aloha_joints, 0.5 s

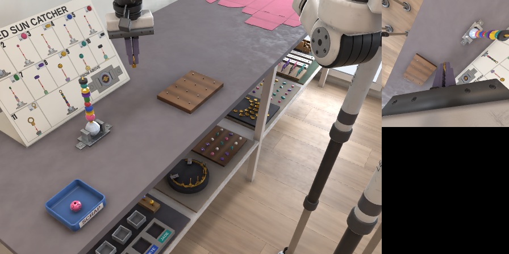R joints 64 107 -93 105 -74 84 -75, 718 -94 214, -1 0 -100, 91 42 -1, 3. Torso joints 666. Camera 448 711 696, 10 -75 -65, -99 -16 3
[1.122, 1.865, -1.615, 1.833, -1.289, 1.462, -1.314, 0.03, 0.666]

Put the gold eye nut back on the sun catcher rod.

[0.898, 1.863, -1.586, 1.605, -1.279, 1.551, -1.637, 0.00, 0.666]
